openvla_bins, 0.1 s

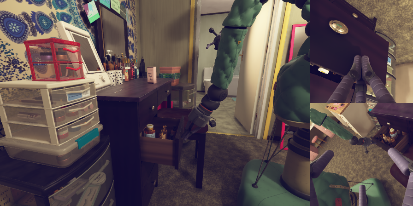R 378 -348 913, -51 59 -63, -80 -5 60, 102. L 136 155 680, -48 81 34, 60 58 -55, 2. Camera 423, -2 -97 -24

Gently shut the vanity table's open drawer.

128 128 128 128 128 128 255 116 127 131 129 127 132 0
